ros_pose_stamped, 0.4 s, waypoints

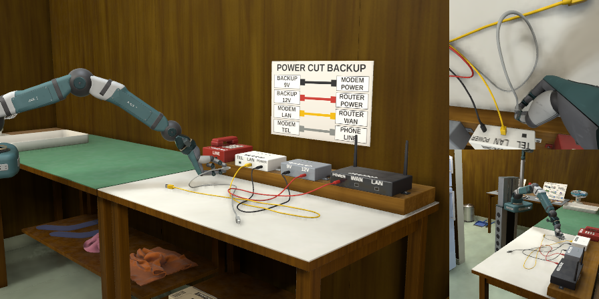R 841 -224 58, 92 -37 -15, -8 20 -98, 0, tips 14 35 124, 17 55 126, 6 45 63. Base. Camera 54 -1896 453, 42 89 -17, 90 -43 -1
pose: {position: {x: 0.8410, y: -0.2245, z: 0.0584}, orientation: {x: -0.372, y: 0.660, z: -0.511, w: 0.406}}
gripper: {position: 0.0001}
thumb: {thumb_x: 0.0141, thumb_y: 0.0349, thumb_z: 0.1240}
index: {index_x: 0.0166, index_y: 0.0551, index_z: 0.1260}
middle: {middle_x: 0.0063, middle_y: 0.0449, middle_z: 0.0631}
base: {forward: 0.0000, left: 0.0000, turn_left: 0.000}

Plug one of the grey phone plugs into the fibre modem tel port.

pose: {position: {x: 0.8526, y: -0.2193, z: 0.0547}, orientation: {x: -0.406, y: 0.643, z: -0.509, w: 0.403}}
gripper: {position: 0.0000}
thumb: {thumb_x: 0.0151, thumb_y: 0.0429, thumb_z: 0.1220}
index: {index_x: 0.0172, index_y: 0.0470, index_z: 0.1230}
middle: {middle_x: 0.0063, middle_y: 0.0449, middle_z: 0.0629}
